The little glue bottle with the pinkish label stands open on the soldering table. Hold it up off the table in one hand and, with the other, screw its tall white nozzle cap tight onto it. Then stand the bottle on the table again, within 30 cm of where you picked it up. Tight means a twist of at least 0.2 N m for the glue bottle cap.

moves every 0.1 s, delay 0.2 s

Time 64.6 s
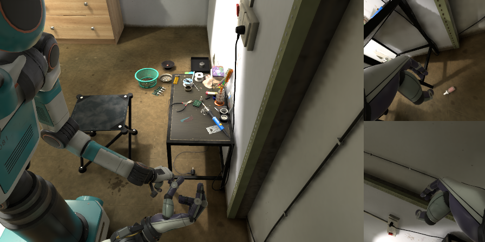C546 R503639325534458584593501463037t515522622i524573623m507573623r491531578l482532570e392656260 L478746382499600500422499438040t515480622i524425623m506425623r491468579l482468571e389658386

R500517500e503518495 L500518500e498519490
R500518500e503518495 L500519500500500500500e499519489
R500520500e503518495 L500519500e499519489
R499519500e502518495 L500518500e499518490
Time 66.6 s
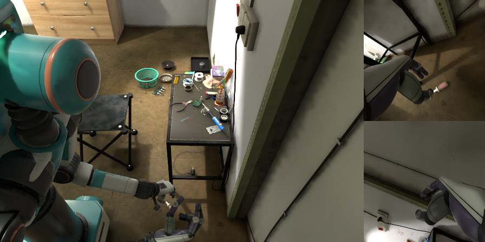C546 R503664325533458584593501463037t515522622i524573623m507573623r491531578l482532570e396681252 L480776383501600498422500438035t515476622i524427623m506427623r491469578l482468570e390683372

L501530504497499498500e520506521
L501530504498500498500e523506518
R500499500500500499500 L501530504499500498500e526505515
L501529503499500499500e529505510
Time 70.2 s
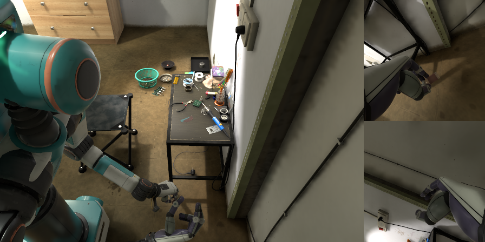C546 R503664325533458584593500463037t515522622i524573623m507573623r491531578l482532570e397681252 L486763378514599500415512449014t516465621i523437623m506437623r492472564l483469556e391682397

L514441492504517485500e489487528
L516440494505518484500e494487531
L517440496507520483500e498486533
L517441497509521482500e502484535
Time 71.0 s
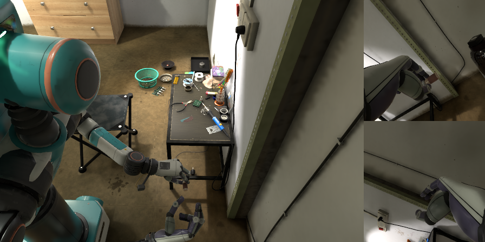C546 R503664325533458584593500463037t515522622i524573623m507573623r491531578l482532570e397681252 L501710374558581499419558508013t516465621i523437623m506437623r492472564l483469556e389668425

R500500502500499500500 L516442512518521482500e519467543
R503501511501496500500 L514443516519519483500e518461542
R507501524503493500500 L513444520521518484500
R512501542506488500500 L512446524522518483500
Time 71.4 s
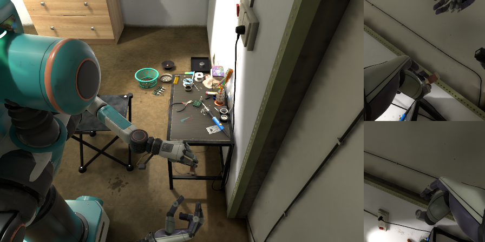C546 R503664327531457585594500466037t515522622i524573623m507573623r491531578l482532570e399681252 L508684380577564499444568547013t516465621i523437623m506437623r492472564l483469556e397653444

R515501556507484499500 L511448526523517483500
R513500554505486499500 L507459529522514485500t502485494i499508498e472518480
R509500547504489500500 L504469531520511487500e472538465
R507499546504489500500 L501472534519510487500e485532471
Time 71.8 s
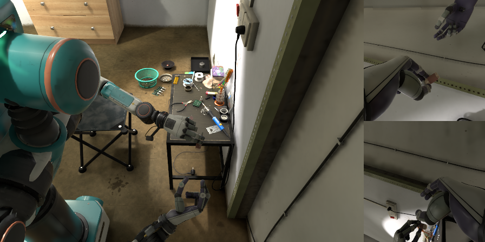C546 R508664348514449585599501485037t515522622i524573623m507573623r491531578l482532570e418685258 L513661391589545496476555580013t516465621i523437623m506437623r492472564l483469556e393646448

R508498553504489500500 L498474542522511485500e495522479
R508498561504488500500 L494479552524511483500e500517485
R507496566504488500500 L491485555523510483500e503512490
R506496566504490500500 L490491552520508485500
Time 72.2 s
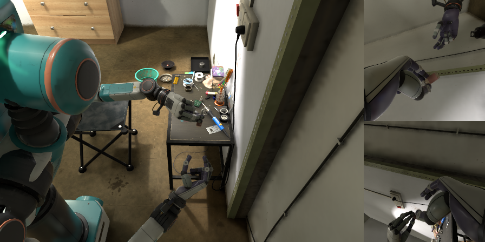C546 R510664368501444583600502500037t515522622i524573623m507573623r491531578l482532570e431685267 L513651406596528494497532595013t516465621i523437623m506437623r492472564l483469556e389656439

R503494566503491499500 L492495539514505488500
R502495566503491500500e539479550 L496498523508502493500
R501494563502492500500e541472548 L498499511503501497500
R501494556501494500500e534468549 L500499503501500499500t501490496i500506499m500505498
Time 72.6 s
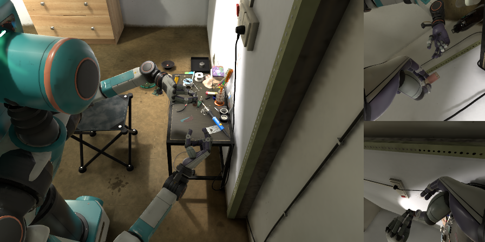C546 R512662397488438578599500516037t515522622i524573623m507573623r491531578l482532570e447681289 L509647426599511489510505599013t516465621i523437623m506437623r492472564l483469556e390659436

R501495541501496500500e521473539
R501497525e511482526 L500500499
R500499511e505492511
hold
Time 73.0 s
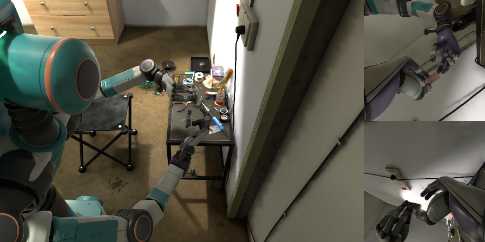C546 R512660418481436574597499524037t515522622i524573623m507573623r491531578l482532570e462668310 L508647427599510489511503599014t517466621i524437623m507437623r492472564l483469556e390660437

R500500500
hold
Rt500502500i500499500m500499500
R499498502t501504499r500500499
R499496504499500500500t501509498i499496500m499496499r500499497l501500498
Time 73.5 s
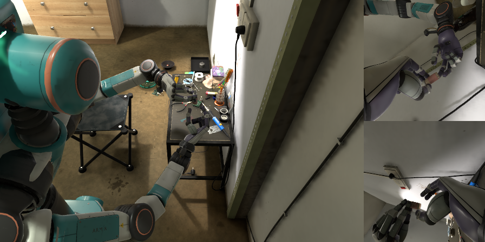C546 R512660420481436575597500524036t515522622i524573623m507573623r491531578l482532570e463666313 L508647427599510489511503599014t517466621i524437623m507437623r492472564l483469556e390660437

R498492507498500500500t500501500i499500500m499500500r500500499l501500501e506496500
R498489509498500500500t500497501i500501500m500500501e509493500
R497489510498500500500i500501500r500500501l500500502e507494501
R497490509498500500500
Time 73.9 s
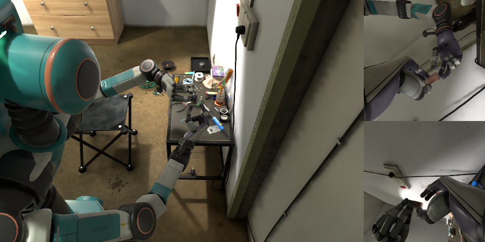C546 R511657423482438576597500524031t515526622i523572623m506572623r491531578l482532570e465664313 L508647427599510489511503599014t517466621i524437623m507437623r492472564l483469556e390660437

R498492507498500499500
R499495504
hold
hold
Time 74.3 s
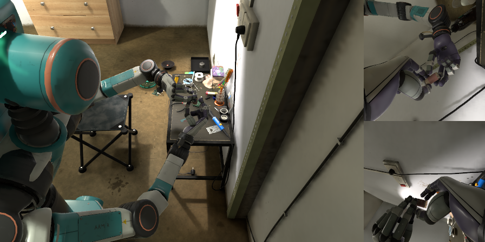C546 R510654426481440578597500524033t515523622i523572623m506572623r491531579l482532571e466663314 L508647427599510489511503599014t517466621i524437623m507437623r492472564l483469556e390660437

hold
Rt500504500i500497500m500495500
R499499500t500506500i500496500m500494500
Ri500495500m500494500
Rt500505500i500495500m500494500
Rt500504500i500495500m500494500
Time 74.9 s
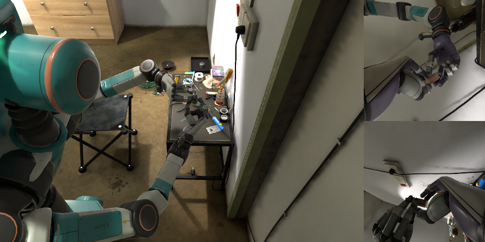C546 R510654426481440578597500524027t515527622i523569623m506568623r491531579l482532571e466663314 L508647427599510489511503599014t517466621i524437623m507437623r492472564l483469556e390660437

Rt500504500i500495500m500494500
Rt500505500i500495500m500494500
Rt500501499i500499500m500498499
Rt500507498i500497500m500496498r500500498l501500499
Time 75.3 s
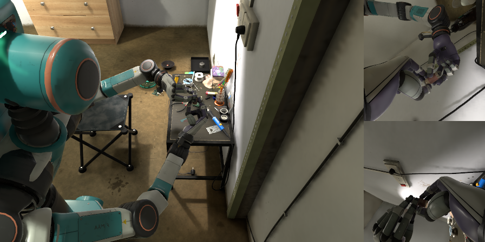C546 R510654426481440578597500524015t515532622i523563623m506560624r491531579l482532571e466663314 L508647427599510489511503599014t517466621i524437623m507437623r492472564l483469556e390660437

Rt501513495i499495499m499494497r500499496l501499497
Rt501515494i499493498m499492496l502499496
Ri499493498r500499496l502499496
Rt501511496m500494497
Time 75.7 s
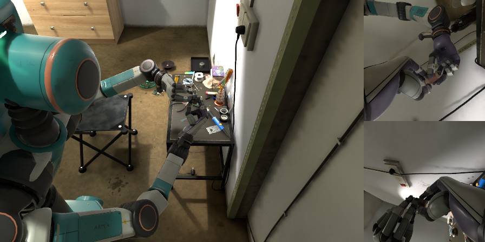C546 R510654426481440578597500524012t515534622i523562623m506559623r491531577l482531568e466663314 L508647427599510489511503599014t517466621i524437623m507437623r492472564l483469556e390660437

Rt500503500i500498500m500498500r500500501l500500501
Rt500499500i500501500m500501500l499500502
Rt500499500m500501500
Rt500499500i500501500m500501500l500501502
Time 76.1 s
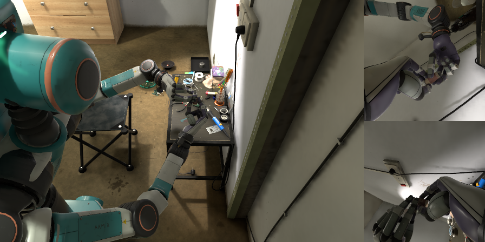C546 R510654426481440578597500524013t515533622i524563623m506559623r491530575l483530566e466663314 L508647427599510489511503599014t517466621i524437623m507437623r492472564l483469556e390660437

Rt500499500m500501500l500501501
Rt500497500i500503500m500503500
Rt500494500i500505500m500509500l500501501
Rt500495500m500507500r500501501l500501502
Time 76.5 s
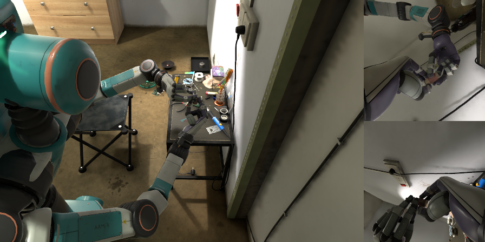C546 R510654426481440578597500524016t515532622i524564623m506561623r491530577l482531568e466663314 L508647427599510489511503599014t517466621i524437623m507437623r492472564l483469556e390660437

Rl500501502
hold
Ri500499500l500500502
Ri500499500
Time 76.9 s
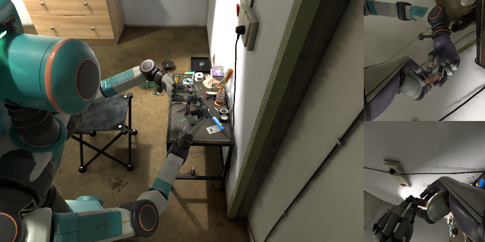C546 R510654426481440578597500524027t515526622i524568623m506569623r491532578l482532570e466663314 L508647427599510489511503599014t517466621i524437623m507437623r492472564l483469556e390660437

R501500499
R501500498
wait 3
R500500499t500503500i500495500m500495499
Rt500505500i500494499m500494499
Ri500493499m500494499
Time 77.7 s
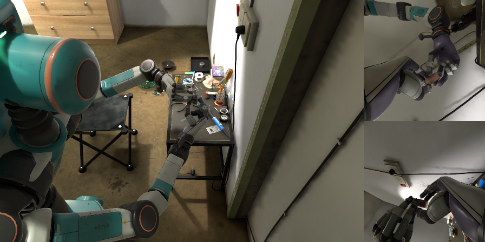C546 R511654426481440578597500524027t515526622i524568623m506569623r491532578l482532570e466663313 L508647427599510489511503599014t517466621i524437623m507437623r492472564l483469556e390660437

Rt500504500i500495499m500495500
Rt500504500i500498500
Rt500499500i500503500m500496500
Rt500504499i499501500m500499499
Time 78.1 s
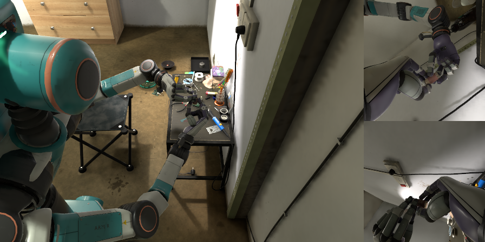C546 R511654426481440578597500524016t515531622i524561622m506561623r491532578l482532570e466663313 L508647427599510489511503599014t517466621i524437623m507437623r492472564l483469556e390660437

Rt501510497i499497499m500496498r500499496l501500497
Rt502514495i499494498m500495497l502499496
Rt501509497i500496499m500495498r500499496
Rt501509497m500494498r500499496l502500496
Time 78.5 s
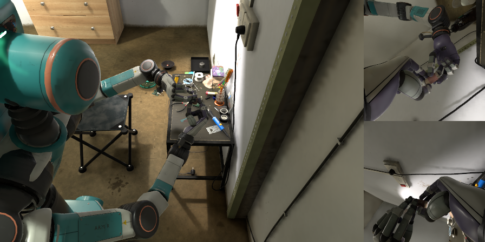C546 R511654426481440578597500524014t515532622i523562622m506561623r492531576l482532569e466663313 L508647427599510489511503599014t517466621i524437623m507437623r492472564l483469556e390660437

Rr500499496l502500496
Rr500499496l501499496
Rr500499496l501499496
hold
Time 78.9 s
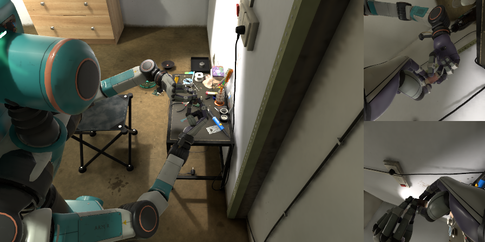C546 R511654426481440578597500524014t515533621i524562622m507561623r492530573l483531564e466663313 L508647427599510489511503599014t517466621i524437623m507437623r492472564l483469556e390660437

Rr500499496l500500497
hold
Rr500500496
Rr500500496l500501499
Lt500494498i499503499m500502499r500500499
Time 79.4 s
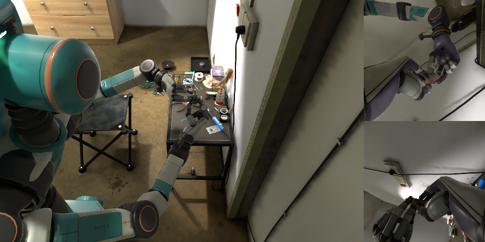C546 R511654426481440578597500524014t515533622i524562622m507561623r492529566l483530558e466663313 L508647427599510489511503599014t517466621i524437623m507437623r492472564l483469556e390660437

Lt501500500i501500500m501500500r500501500l500500499
Lt500501500i500499500m500499500r499500500l500500499
Lt500501500r500499500l500500501
Lt500501500m499499500r500499500l500500501
Lt500501500i500499500m500499500
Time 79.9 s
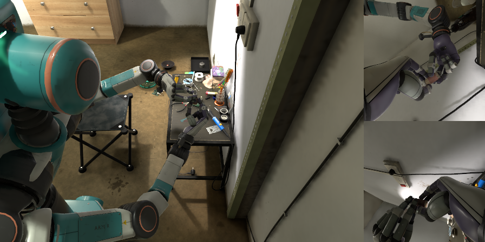C546 R511654426481440578597500524014t515533622i524562622m507561623r492529565l483531557e466663313 L508647427599510489511503599017t517468621i524435623m507436623r492472564l482469556e390660437

Lt500505500i500495500m500495500
Lt499508501i500493500m500494500r499499505l500500505
Lt499506501i500495500r499499506l500499509
Ll500500506
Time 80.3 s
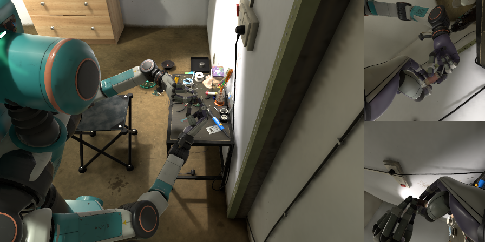C546 R511654426481440578597500524014t515533621i524562622m507561623r492529565l483531557e466663313 L508647427599510489511503599023t517471621i524432623m507432623r492471565l482469557e390660437

Lt499501500r500500506l500499508
Lt499501500r500500505
Lr500499504l500499506
Lr500499502l500499502
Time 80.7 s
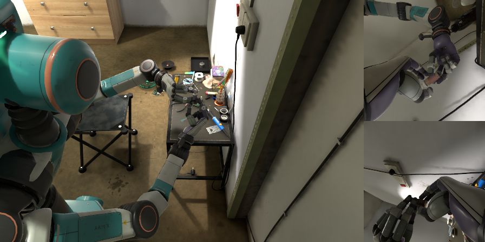C546 R511654426481440578597500524014t515533621i524562622m507561623r492529565l483531557e466663313 L508647427599510489511503599031t516475622i524429623m507429623r492470575l482469567e390660437

L499498500499498503500r500499502l500499502
L499497499496496507500
L499494499493491514500
L499492499489486522500
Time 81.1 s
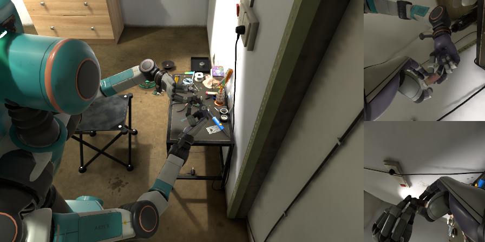C546 R511654426481440578597500524014t515533621i524562622m507561623r492529565l483531557e466663313 L508647427599515492507507600032t515476622i524429623m507429623r492469578l482468570e389658438

L500491498486484526500
Rm499493497r500500498l501500500 L501491499485483527500
L502491499485483528500
L503492498485483528500e513449526
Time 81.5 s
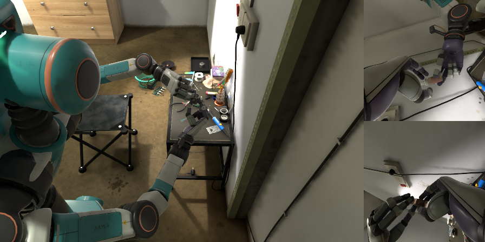C546 R511654426481440578597500524013t515533621i524562622m506561623r492528565l483531557e466663313 L508645428587550507479523595032t515476622i524429623m507429623r492469578l482468570e384638449

L504494498485483527500e521459520
L505495500485482527500
L505496501485482528500
L505497502485482528500
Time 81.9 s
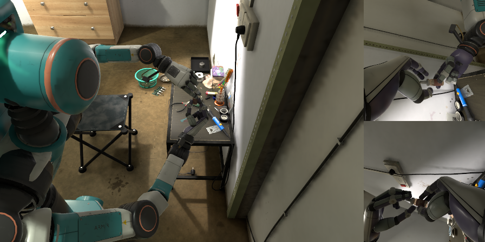C546 R511654425481440578597500524013t516533622i524562622m506560623r492528564l483531556e466663313 L509643427556582511445527579032t515476622i524429623m507429623r492469578l482468570e392619459

L505498501486483527500
L505500501487484526500
L504500501489487521500
L502501501493491514500
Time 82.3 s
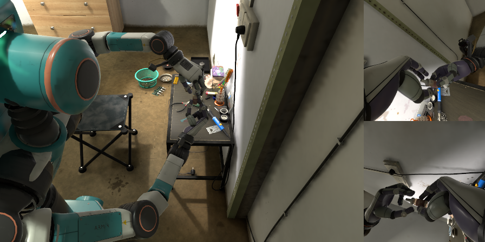C546 R511654426481440578597500524013t516533622i524562622m506560623r492528564l483531556e466663313 L510643428516599500419513557032t515476622i524429623m507429623r492469578l482468570e406610464

L500500500496495507500
hold
hold
hold
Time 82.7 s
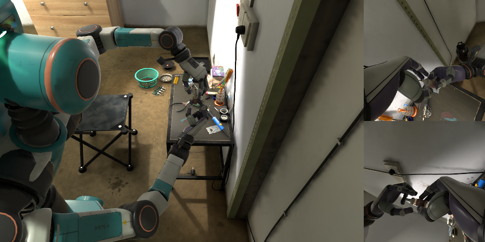C546 R511654426481440578597500524013t516533622i524562622m506560623r492528564l483531556e466663313 L510644428503600493413506548032t515476622i524429623m507429623r492469578l482468570e410608464

L500501500497500501500t500496500i500505500m500504500
L500501501494500502500t500495500i500506500m500506500
L500501501t500495500i500507500m500506500
L500500500498500500500t500495500i500506500m500506500
Lt500496500i500506499m500506500
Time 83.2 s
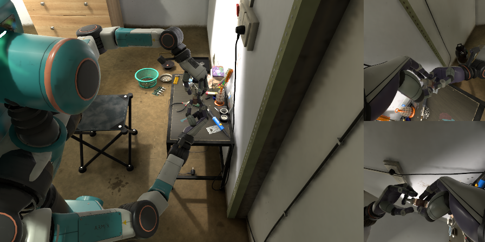C546 R511654426481440578597500524013t516533622i524562622m506560623r492528564l483531556e466663313 L510644428501599489413506548025t515473622i524433623m507433623r492469578l482468570e411608464

L500499500t500496500i500505499m500506500
Lt500495500i499504499m500500499
Lt500497499i499498500m499503499
Lt500492497i499500500m499506498r500500498l501500499
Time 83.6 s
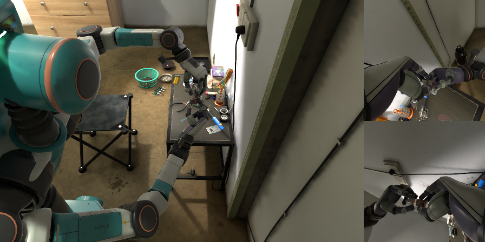C546 R511654426481440578597500524013t515533622i524561622m506560623r492528564l483531556e466663313 L510644428501599487413507548014t515469622i524440622m507439624r492469578l482468570e411608464

Lt501490496i499504499m499508497r500501496l502501496
Lm500507497r500501496
Lt500490497i499505499m500508497r500501496l502501496
Rt500511496i499495499m500492496l501500501 Lr500501496l501501496
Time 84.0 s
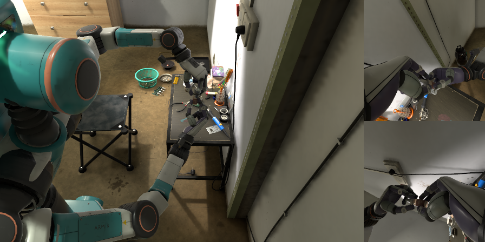C546 R511654426481440578597500524013t516533621i524562622m506560623r492528564l483531556e466663313 L510644428501599487413507548013t516467622i523439622m506439623r492469577l482468569e411608464

Rt501519493i498491498m500489495r499501499l501500502 Lr500501496l501501496
Rt502522491i498489497m499487494 Lm500507497r500501496l501501496
Rt502523491i498489497m499487494l500500501 Lr500501496l501500496
Rt502524490i498489497m499486494r500500498 Li500503499r500501496
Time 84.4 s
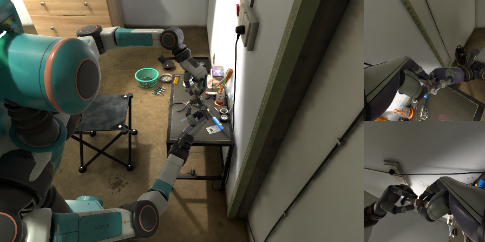C546 R511654426481440578597500524012t516533621i524561622m506560622r492529564l483531557e466663313 L510644428501599487413507548012t515467622i523440622m506440623r492471572l483470562e411608464

Rm500486493 Lr500501496
Rt502525489i498488497 Lr500500496l500499498
Rt502526488m499485492l501500500 L499499500500503499500t500487495i499504499m499508497
Ri498487496 L499499500501517497500t501480492i498508498m499511495l500499500
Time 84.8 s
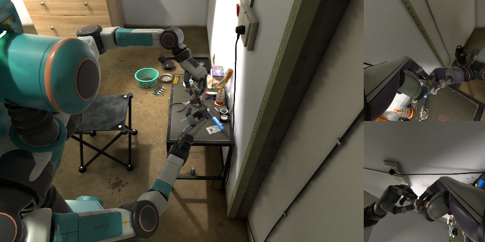C546 R511654425481440578597500524012t516533622i523560622m507559622r492529564l483531557e466663313 L510644428501599487413507548012t515467622i524440622m507440623r492472568l484470558e411608464

Rt502528487 L499499500501531495500t502478490i498510497m499513494r500500497
L500500500501538494500
Rt504529486m499484492 L499499500500539493500t499479491
Rt505533483i498486495m498482490 L499499500500539492500t497479491i499511497
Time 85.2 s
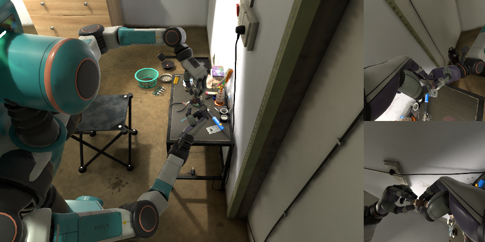C546 R511654425481440578597500523012t514533622i524559622m507559622r492529564l483531556e466663313 L510644428502599488433511573010t518466622i523440622m505441623r492471565l483469557e416607465

Rt506534482 L500499500501537493500
Ri497488496 L501499500501523496500t495478490i498513496
Rt508535481i497490496 Lt495475488i497514496m500511495
L499499500500501500500t495472486i497516495m500513494
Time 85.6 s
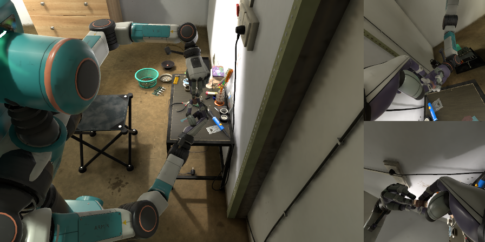C546 R511654425482440578597500523011t513532622i524557622m510559622r492529564l483531556e466663313 L510644428505599486482515597010t520466621i524439623m505443622r492472565l483469557e427601464

Lt495471485i497517494m500513493
L500499500500503499500l500501500
L500499500501517497500t494471485
Rt509535481i498489497m495480490 L500499500501530495500
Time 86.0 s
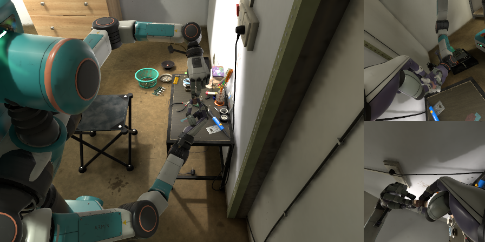C546 R511654426482440578597500523011t513532622i524558621m510560622r492529564l483531556e466663313 L510644428505599486484515598009t520465621i524439622m506443622r492472565l483469557e427601464

L500499500500523496500
hold
Rt511534481m500483491 Lt491471485m500511495
Ri496487495m501485491
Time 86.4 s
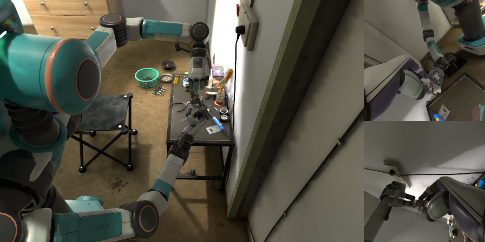C546 R511654425482440578597500523010t512533622i524558622m505558622r492529564l483531556e466663313 L510644428506599484514514598009t521465621i523439622m506444622r492472564l483469556e434598463

hold
Rt509532482i496483494
Rt509530483i496480493m502491495 L500499500500491502500t492472486i498514496m498511495
L500499500500472505500t492473486i498512496
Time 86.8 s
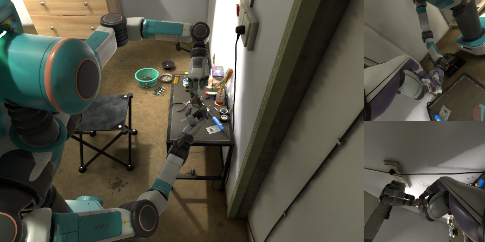C546 R510654426481440577597500523007t514536621i524562623m503554620r492529564l483531556e465663313 L510644428507599484515515598010t518466622i523440622m507442623r492472564l483469556e435598463

L499499500500459507500t493474488i498511497m499511495
Rt508529485i497476492m502492497 L499499500500456508500t498477490m500513494
L500499500500465506500t503479491i498509497m500515493e472513503
Rt505528485i494474491m500493497 L500499501500483502500t507480492m499515494
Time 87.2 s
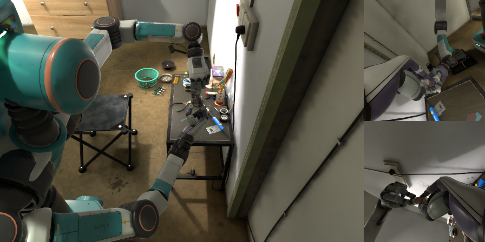C546 R511654426481440578597500524004t516539620i523563623m504551619r492529564l483531556e466663313 L510644428505599486470515594009t507464621i524442622m506439624r492472564l483469556e422604465

Ri488474490m499497499 Lt511481492i498506498m498516492
Rt507525486m499496497 Lt513481494i498508498m498518493
Rt507518491i496481493m500499499 Lm499518492
Rt503510496i496490497r500500499 Lt514485496i499507498m499514495
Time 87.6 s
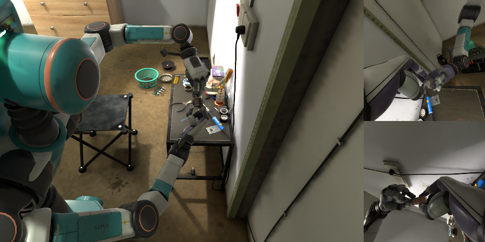C546 R511654426481440578597500524000t515541620i525561623m505546617r492529564l483531556e466663313 L510644428504599487449514585003t503461619i523444621m506440623r492472564l483469556e418606465

Rt500498501i500504501m500500501r500499500l499500500 Lt512489497i498506498m497512495
Rt500498500i501504501m500500501r499500500l499500500 Lt512492498i498504499m496511496
Rt500498500i501503501m500501500r500501500l501500500 Lt511494498i498503499m499508496
Ri500501500l501500500 Lt508495498i499503499m500501499r499499499l501500501
